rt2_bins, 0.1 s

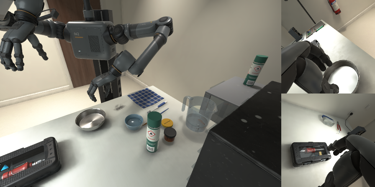R 576 30 343, 0 0 -100, 100 0 0, 96, tips 17 -13 122, 29 106 124, 6 107 125, -18 107 121. L 471 216 149, 6 -19 -98, -65 74 -18, 42, tips 16 -18 124, 26 -76 125, 6 -76 124, -15 -77 121. Camera 965 511 489, -84 -15 -52, -17 98 1

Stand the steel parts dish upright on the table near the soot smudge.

1 128 128 128 128 128 128 0 128 128 128 128 128 128 128 128 128 128 128 128 128 128 128 128 128 128 143 128 128 128 128 128 128 128 128 128 128 128 128
